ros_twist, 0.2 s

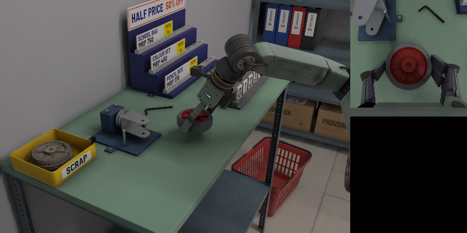R 592 -297 58, 44 -22 -87, -44 -90 0, 99. Base. Camera 562 602 559, 8 -87 -48, -100 -9 0

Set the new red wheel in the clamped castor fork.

twist: {linear: {x: 0.130, y: 0.169, z: -0.007}, angular: {x: 0.00, y: 0.03, z: 0.08}}
gripper: {position: 0.088}
cmd_vel: {linear: {x: 0.000, y: 0.000}, angular: {z: 0.00}}
